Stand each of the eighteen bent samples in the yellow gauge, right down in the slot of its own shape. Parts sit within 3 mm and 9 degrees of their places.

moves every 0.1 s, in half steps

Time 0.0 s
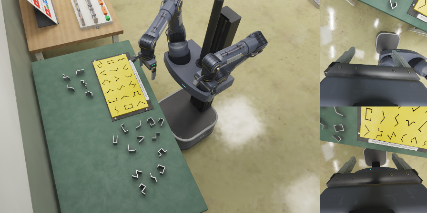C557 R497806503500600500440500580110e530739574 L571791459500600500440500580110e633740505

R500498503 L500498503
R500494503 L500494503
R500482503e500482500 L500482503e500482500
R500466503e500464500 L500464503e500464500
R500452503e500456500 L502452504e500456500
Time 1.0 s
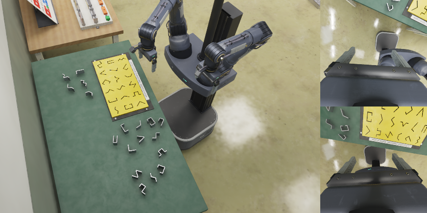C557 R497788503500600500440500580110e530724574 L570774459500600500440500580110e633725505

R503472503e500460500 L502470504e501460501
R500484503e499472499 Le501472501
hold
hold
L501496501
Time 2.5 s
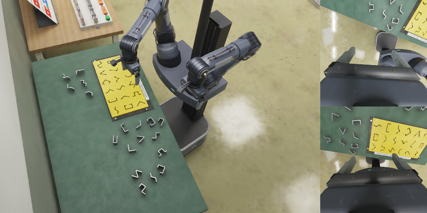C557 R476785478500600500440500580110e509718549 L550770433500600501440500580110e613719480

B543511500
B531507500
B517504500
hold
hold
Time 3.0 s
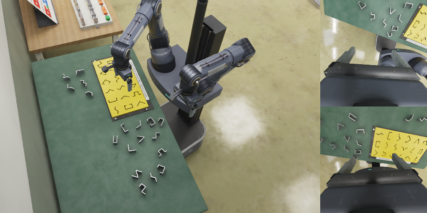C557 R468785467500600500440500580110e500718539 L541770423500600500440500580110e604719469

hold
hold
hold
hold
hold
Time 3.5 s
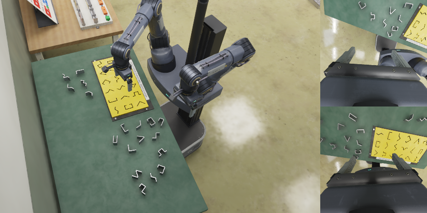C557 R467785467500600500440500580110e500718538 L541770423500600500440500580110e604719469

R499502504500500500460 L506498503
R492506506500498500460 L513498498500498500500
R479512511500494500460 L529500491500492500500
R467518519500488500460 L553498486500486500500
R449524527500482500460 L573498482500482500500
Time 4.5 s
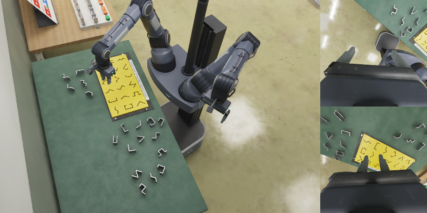C557 R443798479501600500420500560031e488721540 L574770414500600501421499561110e612721481

R419556540499474501500 L599498489499478499500
R420556541499474501500 L590498492499480499500
R419558540500474500500 L579498496499482499500
R420558538500474500500 L561498498500486500500
R420562538499474501500 L547498499500488500500
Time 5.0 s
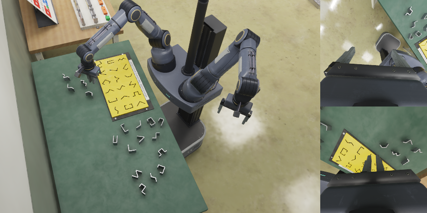C557 R418816490501600500407501536013e474728539 L598770411499600500411499545110e613722487

R421560537499474501500 L531498501499492499500
R420558538499474501500 L520498502499496499500
R421556540499474501500 L511498502
R421554540500474500500
R421550537500474500500 L503500503
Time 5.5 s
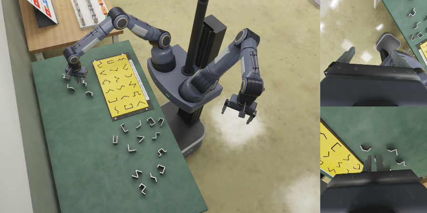C557 R396832501501600500401501512013e458741538 L601770410500600500409500542110e613722487

R424546537500474503500
R427544537500476503500
R434538532499478501500
R443532527499482501500
R455528524499486501500
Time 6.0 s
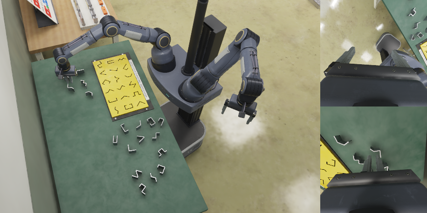C557 R378843509500600500400500491013e445756540 L601770411500600500409500542110e613722487

R466526517500488500500
R475526513500492500500
R485526508499494501500
R492522506
R497518503
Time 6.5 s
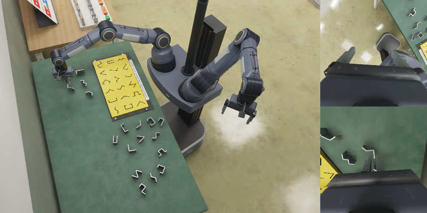C557 R373851512501600500401500485013e441765541 L601770411500600500409500542110e613722487

R499512501
R499506501
R501502501
hold
hold
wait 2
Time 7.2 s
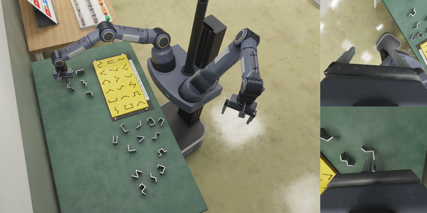C557 R373852512500600499401500485013e440766541 L601770410500600500409500542110e613722487

hold
R501496501 L503498503
R503496503
L503498503
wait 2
R500506500
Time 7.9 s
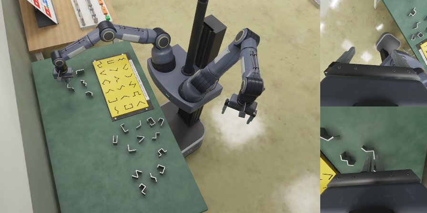C557 R373852512500600499401500485013e440766541 L602770411500600500409500542110e613722488

R500516500
R501526501
R501530501
R501524501
R501514501501498501500
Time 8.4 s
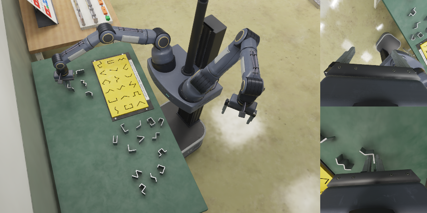C557 R373858512500600500401500485013e439769540 L602770411500600500409500542110e613722488

R501506501
R501502501500500500500
hold
R501498501500500500487
hold
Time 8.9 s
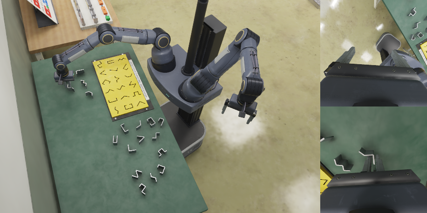C557 R373859512500600500401500484013e439770540 L602770411500600500409500542110e613722488

hold
hold
hold
hold
R501492501
R501480501
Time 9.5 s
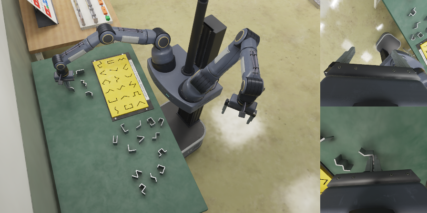C557 R373859512500600500401500484002e439770540 L602770411500600500409500542110e613722488

R503462500500502500500e510480495
R506446500500504500500
R511440502500508500500
R523446502500516500500
R533460502500526500500
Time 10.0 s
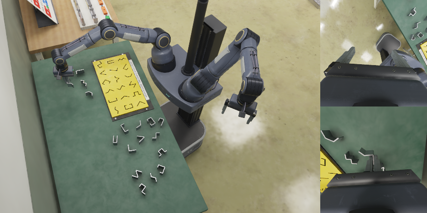C557 R374848512500600500401500489002e443760540 L602770411500600500409500542110e613722488

R541480502500534500500
R545494500500538500500
R545498500500538500500
R547498502499540499500
R547498502499538499500
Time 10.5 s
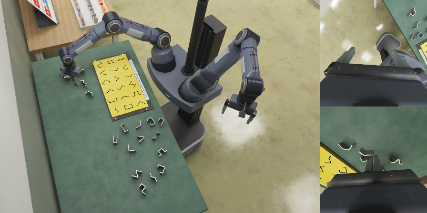C557 R386844511500600500403500523002e450749540 L602770411500600500409500542110e613722488

R547498499500538500500
R547498499501538499500
R545496500500538500500
R547498502500538500500
R547498502500538500500
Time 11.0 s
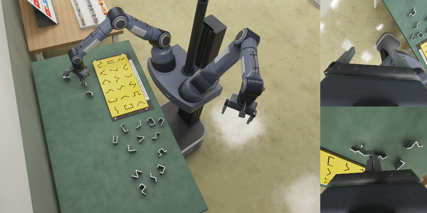C557 R399844511500600500420500560002e458740539 L602770411500600500409500542110e613722488

R545498500501538499500
R545498500500538500500
R545500500500538500500e533480487
R548498500499538499500e533480487
R548498500499538499500
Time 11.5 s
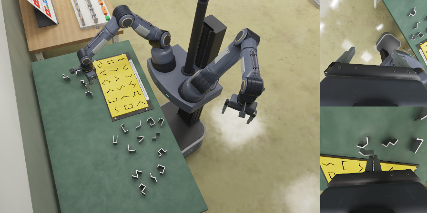C557 R411844510500600500444500583002e466735536 L602770411500600500409500542110e613722488

R547498502500538500500
R545498500500538500500
R547498502500538500500
R547498502501538499500
R547498502500538500500
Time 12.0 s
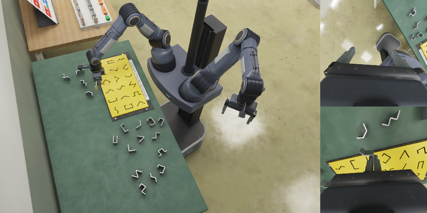C557 R423844510500600500477500597002e475730533 L602770411500600500409500542110e613722487

R547498502500540500500
R545498500500538500500
R544500502500536500500
R541500502500534500500
R534502501500528500500
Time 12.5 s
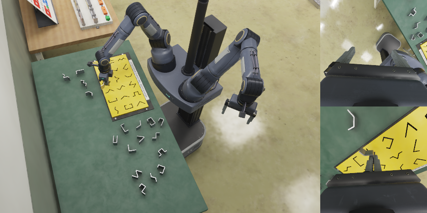C557 R436844510500600500516500599002e484726531 L602770411500600500409500542110e613722487

R528510501499524499500
R520522502500518500500
R513532501500510500500
R510536501500506500500
R504530501
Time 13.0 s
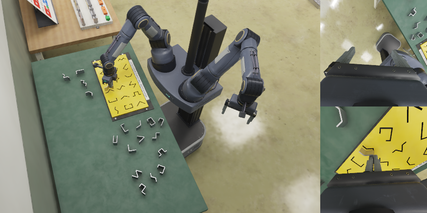C557 R442851509500600500531500595002e484728526 L602770411500600500409500542110e613722487

R503520503
R500508503
R500502503
hold
hold
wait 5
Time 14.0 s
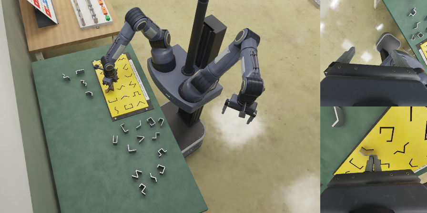C557 R442854509500600500531500595002e482730525 L602770411500600500409500542110e613722487

R501502501499502499500
R501506501
R499510501
R499510501
R500510503499500501500
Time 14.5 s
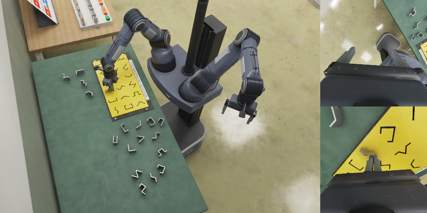C557 R442856509501600500532500595002e481731525 L602770411500600500409500542110e613722487

R500510503
R501510501
R501506501
hold
R500500503
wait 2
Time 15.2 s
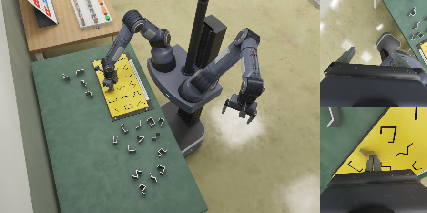C557 R442858509500600499532501595002e479732524 L602770411500600500409500542110e613722487

R500500503500500500511
hold
hold
hold
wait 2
R501492501
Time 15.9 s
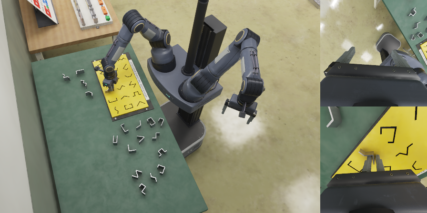C557 R442858509500600499532500595013e479732524 L602770411500600500409500542110e613722487

R501482501
R505468494500498500500
R512456484
R522456463500498500500
R538464440500496500500
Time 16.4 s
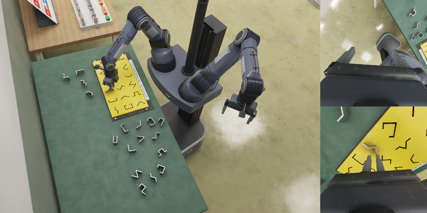C557 R444849505500600499531501595013e486728526 L602770411500600500409500542110e613722487

R547478424500494500500
R553490414500494500500
R555498409500494500500e550518453
R555500409500494500500
R556500411500492500500
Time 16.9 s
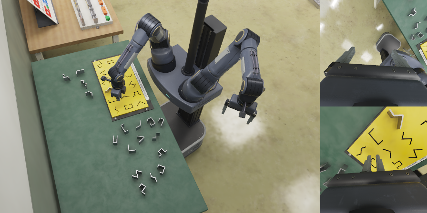C557 R458847481500600500526500597013e500731515 L602770410500600500409500542110e613722487

R557498409499492499500
R557498409497494500500
R555500409499494501500
R552500412500492500500
R555498409499492499500
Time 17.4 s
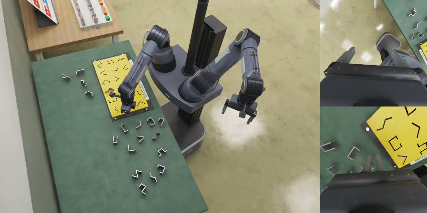C557 R472847458500600500519500598013e509739504 L602770410500600500409500542110e613722488

R555498412499494499500
R552500415500494500500
R546500425499494501500
R542500435
R531502450499496499500
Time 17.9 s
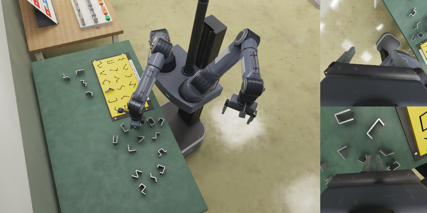C557 R485847434500600500514500599013e515750495 L602770410500600500409500542110e613722488

R521510468
R513518479
R508522488
R504520496
R501514499
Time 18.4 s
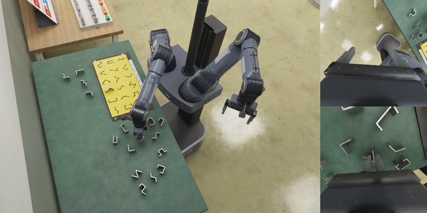C557 R490851426500600500512500599013e515757491 L602770410500600500409500542110e613722488

R501506501
hold
hold
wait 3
R497498503
hold
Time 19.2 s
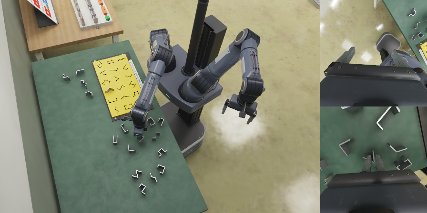C557 R490853426500600500512500599013e515757491 L602770410500600500409500542110e613722488

hold
hold
R500508503500498500500e507506498
R500518503
R500526503
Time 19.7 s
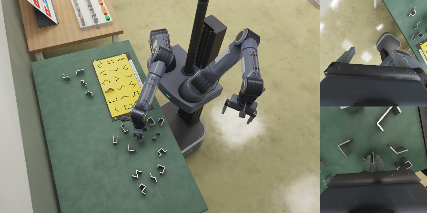C557 R489855426500600500511500599013e516758490 L602770410500600500409500542110e613722488

R500528503
R500522503
R500514503
R500506503499500501500
hold
